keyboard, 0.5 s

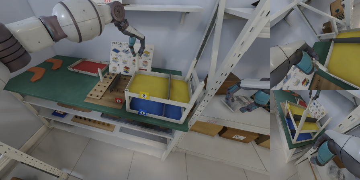R 461 363 307, 0 100 1, -42 0 91, 34, tips 22 30 154, 29 85 155, 6 85 154. L 13 281 668, 2 100 2, -87 2 -50, 15, tips 20 -40 153, 35 -75 155, 8 -75 154. Base. Head -1 42. Camera 593, 0 67 74, 100 0 0

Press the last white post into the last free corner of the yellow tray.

R> x1 L> a55 r32 w17 z25 thumb 1 11 0 index -1 -12 -1 middle 1 -12 0
